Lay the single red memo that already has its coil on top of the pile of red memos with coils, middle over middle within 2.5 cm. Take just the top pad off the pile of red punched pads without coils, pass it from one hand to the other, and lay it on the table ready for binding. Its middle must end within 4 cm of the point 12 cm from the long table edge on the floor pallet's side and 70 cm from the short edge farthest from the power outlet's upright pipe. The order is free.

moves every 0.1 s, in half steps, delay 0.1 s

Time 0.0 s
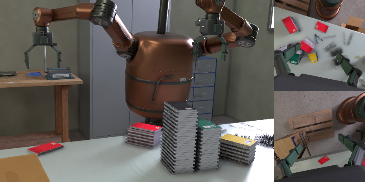C512 R383561673500600500592500539138e464490634 L584540625500600500592500539138e643512681

hold
R505506486500504500500
R511518461500512500495
R522534429500520500500
R528546404500528500493
R532552387500532500500
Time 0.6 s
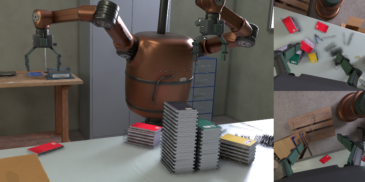C512 R385565665500600500595500533132e467492632 L584540625500600500592500539138e643512681

R534554381500536500496 L502498501
R535556380500536500500 L500498503
R535558380497536500497
R535558380497536500500
R535556380497536500497
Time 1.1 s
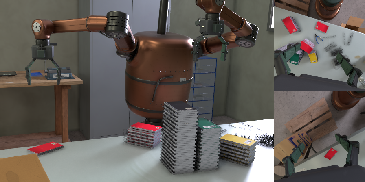C512 R392577641500600501600500507123e479503626 L584540625500600500592500539138e643512681

R535556380498536499500
R535556380498534499496
R535556380497534500500
R535556380497534500497e527544490
R535556380497536500500e519542491
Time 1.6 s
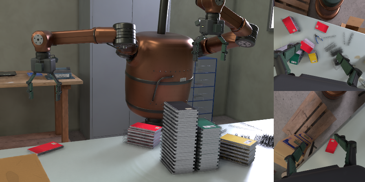C512 R399589615500600501598500482115e488514622 L584540625500600500592500539138e643512681

R535556380497536500494e513542492
R533556383499538502500
R532556387499538502500
R528556400497538500500
R523558413497534500500
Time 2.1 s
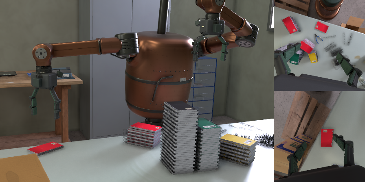C512 R407601591500600501590501456108e491524620 L584540625500600500592500539138e643512681

R518564431497530500500
R511570451497526500500
R508568469497524500500
R503558485497520500500
R501540496497514500500
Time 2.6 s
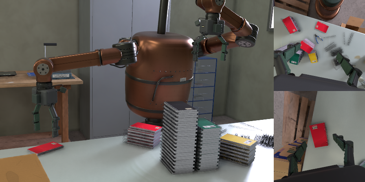C512 R410615579500600501579500438108e489534619 L584540625500600500592500539138e643512681

R500522500
R499508502
hold
hold
hold
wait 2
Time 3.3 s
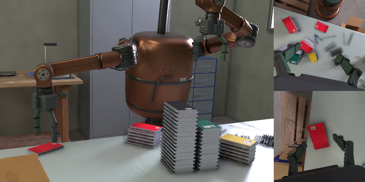C512 R410619578500600500576500435108e488537619 L584540625500600500592500539138e643512681

hold
R500516500
R500532500
R500546500
R500544500
R502536501
R500526500
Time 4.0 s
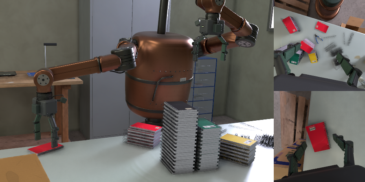C512 R410625578500600500576500435108e488541619 L584540625500600500592500539138e643512681

hold
hold
hold
R500500503
hold
hold
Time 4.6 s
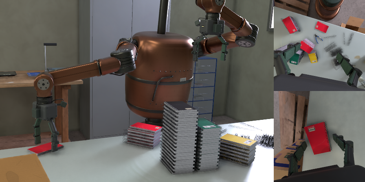C512 R410628578500600500576500435108e487543619 L584540625500600500592500539138e643512681

hold
R500498500500500500463
hold
hold
hold
hold
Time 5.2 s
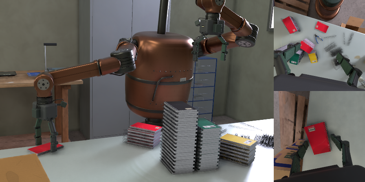C512 R410628578500600500576500435091e487543619 L584540625500600500592500539138e643512681

hold
hold
hold
hold
hold
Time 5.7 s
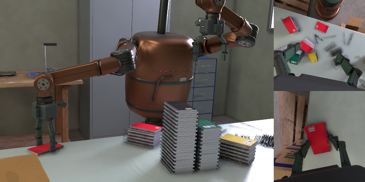C512 R410628578500600500576500435082e487543619 L584540625500600500592500539138e643512681

Re500486500
Re493460500
Re478434499
Re473420503
Re470432503
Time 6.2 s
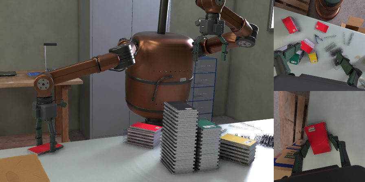C512 R410628578500600500576500435082e486538619 L585540625500600500592500539138e643512681

hold
hold
hold
hold
R523478506500490500500 L502506494498502499500
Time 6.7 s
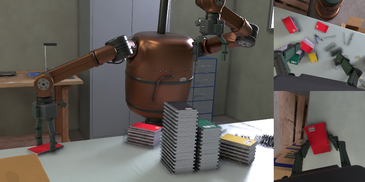C512 R410628578500600500576500435082e482529620 L584540625500600500592500539138e643512681

R545456513500480500500 L503514490e504492505
R571428517499466502500 L506522482496504499500e507486507
R588410522500458503500 L509526481494506501500
R596404525500454503500e598410524 L508530476493508500500e512482511
R601400524503452502500e597404536 L507534470493508500500e509476511
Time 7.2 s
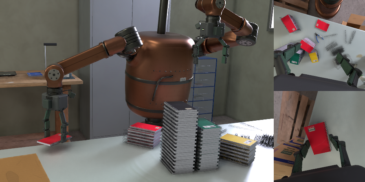C512 R421617581499600498587500451082e493520621 L585544622500600498593500537138e643511682

R604404526503452500500 L508534469493508500500e507470515
R609414530503452500500 L507536470493508500500
R606434528502454501500 L510538470491508499500e506478512
R601454524502454501500 L508538469491508499500
R596470525502452501500 L507532473491506499500
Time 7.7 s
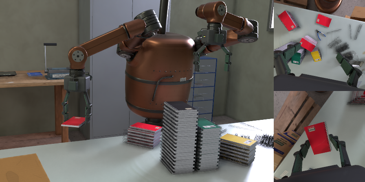C512 R443600586498600498598502483082e513501630 L587552615501600494595501531138e644507684

R594482527502452501500 L505530476493506500500
R600490526502452501500 L505528476494506498500
R606496525502452501500e571474552 L505528476496506499500
R607498526502452501500e569474555 L504524481496506499500
R604498526502452501500 L505522484496504499500
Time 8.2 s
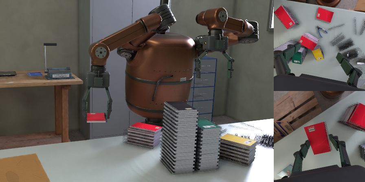C512 R464597591497600498598503517082e530494640 L588558610502599490596501527138e644509683

R604498526500452500500e573486560 L505518484496504499500
R606500528500452500500e585514559 L503516485496504499500
R606500528500452500500e599544562 L502514487
R606500528502450501500e605562566 L501512491496502499500
R602500527502450501500e593564565
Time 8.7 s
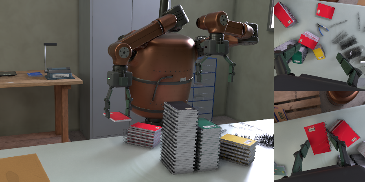C512 R486597597497600497586504550082e547494652 L588562606502599487597501524138e644511682

R597500526502452501500
R584502521500452500500
R571504517500454500500
R569512518501460498500 L500500500
R571520517500466500500
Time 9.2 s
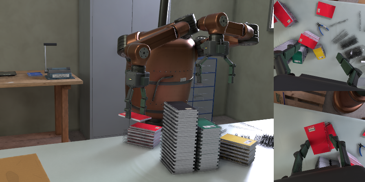C512 R504597601497600496564505577082e562502666 L589562606502599486597501524138e645512682

R566530518500472500500
R552536513500476500500
R530528510501482498500
hold
hold
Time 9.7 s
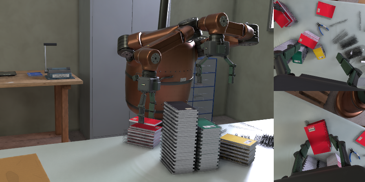C512 R515603604498600496549504587082e568506673 L589563606502599486597502524138e645512682

hold
hold
R500500500
hold
hold
R500500500
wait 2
R498512499
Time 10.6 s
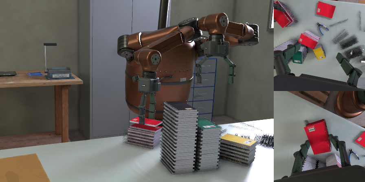C512 R515604604498600496548504588082e568507673 L589563606502599486597502524138e645512682

R498524499
R497530500e502512494
R498524499497502500500e499508494
R499514502
hold
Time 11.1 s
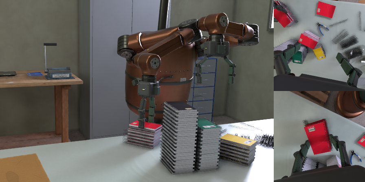C512 R515608604498600496548504587082e568509672 L589563606502599486597502524138e645512682

R499500502500500500500
hold
R500500500
hold
R500500500500500500518
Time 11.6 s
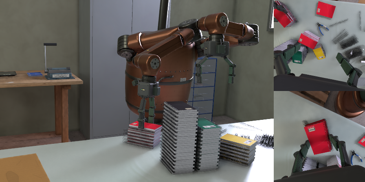C512 R515608604498600496549505587082e568509672 L589563606502599486597502524138e645512682

hold
hold
hold
hold
hold
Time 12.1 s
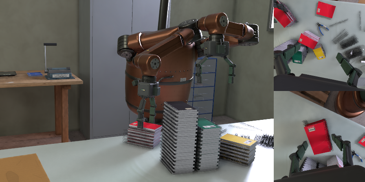C512 R515609604498600496549505587100e568509672 L589563606502599486597502524138e645512682

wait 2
R500470503501488496500 L492508497497504500500
R502442501501476491503 L482520494496506499500
R502422501502466487500 L473532490491510499500
R502428501503460485506 L465540490490512497500
R502448501503456482500 L461546486487516498500
R503466500503454482506e477484474 L457552484487516498500
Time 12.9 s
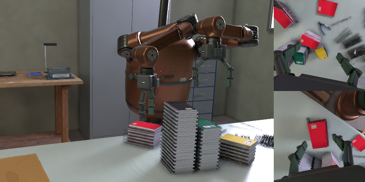C512 R515598604504600497534501594106e565501672 L585567604502598482598502519138e644515681

R503478500503454482500e478494469 L459556482486518499500
R503482500505454484507e484508468 L459556482484518498500
R502484501505454484500e486520465 L463554483484518498500
R502486501505454484507e487522466 L467552484485516497500
R502486501503454482500e482510467 L473552483490512497500
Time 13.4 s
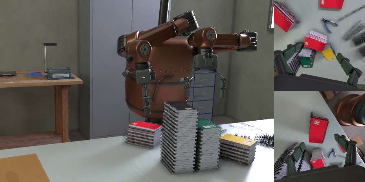C512 R516593604517599503501497600118e561499666 L577578601501596472600501507138e643521679

R502486501503456482507e477504466 L479550482493508500500
R502486501504456481500e475498467 L485548484
R502488501503456482507e470494466 L491542486497504500500
R502488501503454482500 L494538488497504500500
R502486501503454482507 L497534490
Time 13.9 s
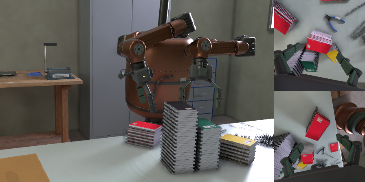C512 R516590604526596513468496595131e557501659 L572589597500595468600500501138e641527677

R500488503505454484500 L499528492497502500500
R503488502505458484500 L501522491
R502492501504470488500 L499514494
L500508497498500499500
hold
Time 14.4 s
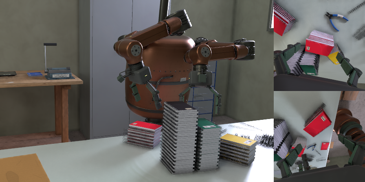C512 R517588604531592524440499580138e550498653 L572595595499594466600500499138e640531677

hold
hold
hold
hold
L499516494e497504498
L498534489e492512497
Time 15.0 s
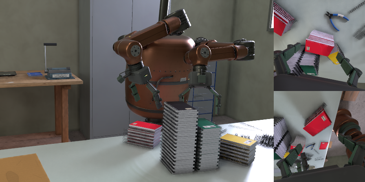C512 R517588604532591526438500579138e550498653 L572595595500594466600500499138e640531676

L499546484
L498544486
L498534489
L499526492
L499516494
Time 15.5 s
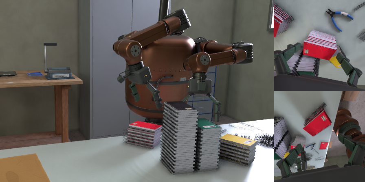C512 R517588604532591526438500579138e550498653 L572603592500594466600500499138e638535675

hold
hold
hold
hold
L500498500500500500477
hold
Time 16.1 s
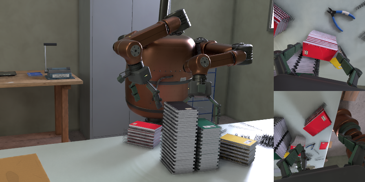C512 R517588604532591526438500579138e550498653 L572605591500594466600500499138e637536675

hold
hold
hold
hold
hold
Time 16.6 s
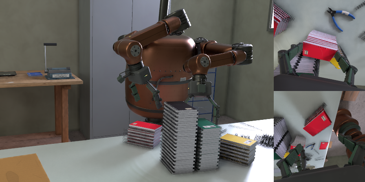C512 R517588604532591526438500579138e550498653 L572604591500594466600500499126e637536675

hold
hold
hold
L494480505500504500500
L485460511500508500500
L469448519500518500500
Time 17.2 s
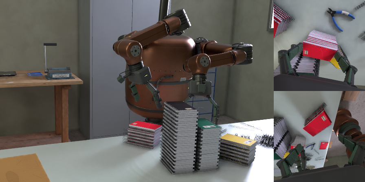C512 R517588604532591526438500579138e550498653 L571603592499594466600500498126e637536675

L454454529500524500500
L444470533500534500500
L441484534500542500500
L433494538500546500500e495496496
L428498542500548500500e491496496
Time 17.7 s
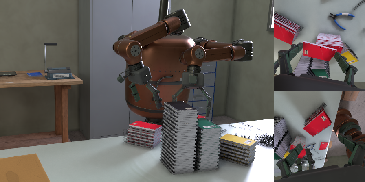C512 R517588604532591526438500579138e550498653 L561596597492594467597500476126e637532675

L423498545502548501500e483496493
L422498547502548501500
L422498547502548501500
L422500547500548500500
L423500545500546500500
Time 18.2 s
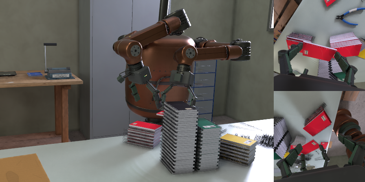C512 R517588604532591526438500579138e550498653 L545596607481594472583500445126e634532674

L427500543500544500500
L437498539500538503500
L449498532500532503500
L469498519500520503500
L483500510500510500500
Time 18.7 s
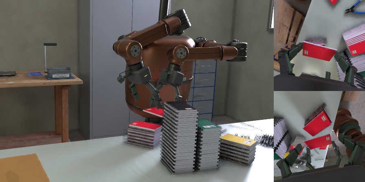C512 R517588604532591526438500579138e550498653 L532596615474594478564500423126e629533672

hold
hold
hold
hold
R511516508
R521532515
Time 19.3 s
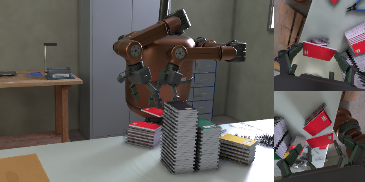C512 R517588604532591526438500579138e550498653 L530596615473594479562500422126e627533671

R526542522500498500500
R525540520e531534515
R520532517e531536515
R516524512e528536513
R510514507e517524507
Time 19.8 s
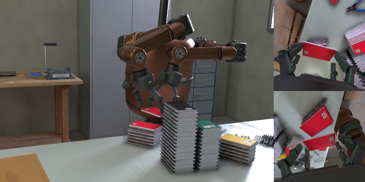C512 R522595608532591526438500578138e554503655 L530596615473594479562500422126e627533671

hold
hold
hold
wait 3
R500498500500500500477
hold
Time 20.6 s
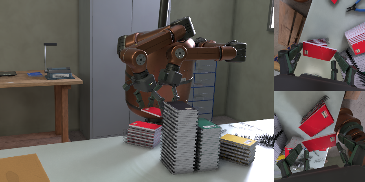C512 R522597608532591526438500578138e556506656 L530596615473594479562500422126e627533671

hold
hold
hold
hold
L499498502
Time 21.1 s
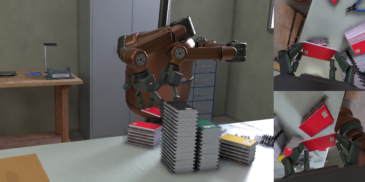C512 R522596608532591526438500578126e556506656 L531596615473594479562500422126e627533671

hold
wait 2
L499498502500502500515
Le502492501
hold
hold
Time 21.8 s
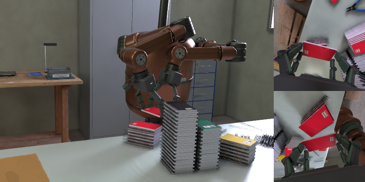C512 R522596608532591526437500578126e556506656 L530596615473594479562500421130e627533671

hold
hold
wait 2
R476490492
R448482480 L503500502
R415478463 L518500516
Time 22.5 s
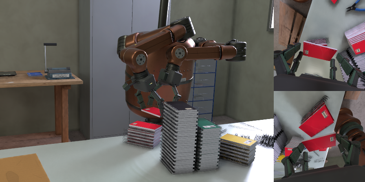C512 R522596608532591526437500578126e556506655 L530596615473594479562500421138e627532671

R394482455 L536500529
R382492451 L554500544
R378504451 L567500551
R378518451 L564500551
R378528451e400524430 L558500547
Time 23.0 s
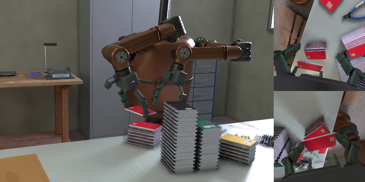C512 R501593599532591526437500578126e541506642 L538596621473594479562500421138e636533675

R380538450 L546500538
R382544451 L536500531
R386556452496500502500 L523500519
R391564453
R397576458
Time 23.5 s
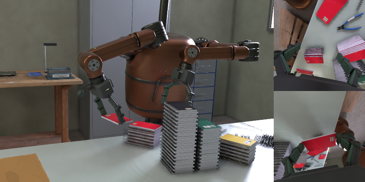C512 R476601589532591526437499578126e519514627 L548596629473594479562500421138e647533680

R407584462
R425590470
R445590477
R466584485
R484574491
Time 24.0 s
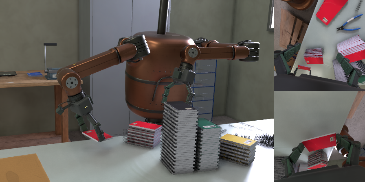C512 R458619581531591526437499578126e500529620 L548596629473594479562500421138e648533680

R495556496
R501542498
hold
R502510501
hold
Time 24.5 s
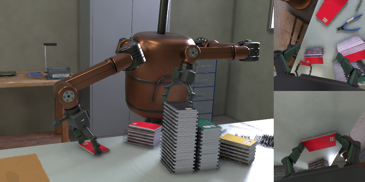C512 R456630580531592525437500578126e497537620 L548596629473594479562500421138e647533680

hold
hold
R500500500500500500515
hold
hold
hold
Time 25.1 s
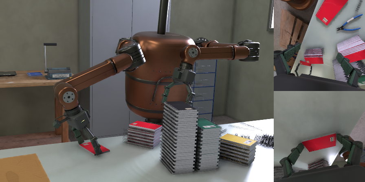C512 R456631580531592525437500578134e497537620 L548596629473594479562500421138e647533680

hold
hold
R498478499
R495454496
R492428494
R489414492
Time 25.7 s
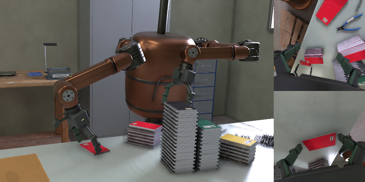C512 R455628580531592525437500578138e497536620 L548596629473594479562500421138e647533680

R489412492
R489418492
R492430494
R494442495
R497462498
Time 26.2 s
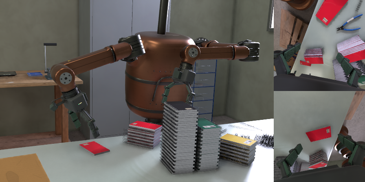C512 R453611578531592525438500578138e496526620 L548596629473594479562500421138e647533680

hold
hold
hold
hold
hold
